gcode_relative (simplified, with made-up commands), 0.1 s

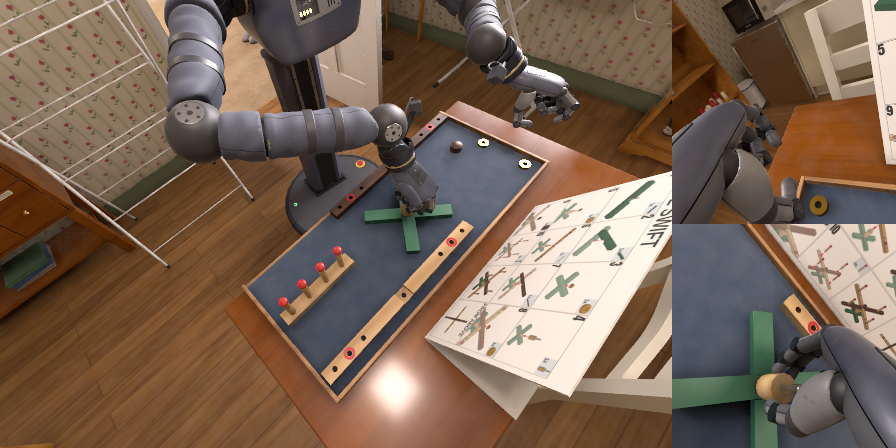R 523 -60 74, -24 -11 -97, 88 39 -26, 27, tips 15 26 124, 24 68 126, 6 69 125, -10 41 56, -22 41 51. L 589 260 141, 36 3 -93, -71 -64 -29, 22, tips 16 -21 107, 17 -72 108, 6 -43 74, -10 -40 66, -21 -39 59. Base. Camera 811 -358 659, -50 19 -85, 55 82 -14

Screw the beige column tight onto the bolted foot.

T1 G91 G1 X0.3 Y0.3 Z0.1 A-0.1 B0.0 C-12.1 S11.7
T1 M100 (ring) 0.0 1.3 -0.5
